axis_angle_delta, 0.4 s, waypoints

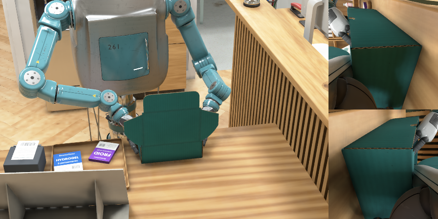R 474 -25 831, 67 -9 -73, 15 99 2, 16, tips 11 33 123, 21 64 125, 5 64 124. L 495 198 831, 70 -7 -72, 7 100 -4, 16, tips 12 -35 123, 20 -65 124, 4 -66 125. Base. Camera 1937 -327 1913, -83 22 -52, 27 96 -1

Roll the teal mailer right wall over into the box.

right position: 0.0 0.0 0.0; gripper: 2.7; thumb: 0.3 -0.7 0.1; index: 0.0 0.4 0.1; middle: 0.0 0.4 0.1
left position: 0.0 0.0 0.0; gripper: 2.7; thumb: 0.3 0.8 0.2; index: 0.1 -0.4 0.1; middle: 0.0 -0.2 0.1
base: 0.0 0.0 0.0
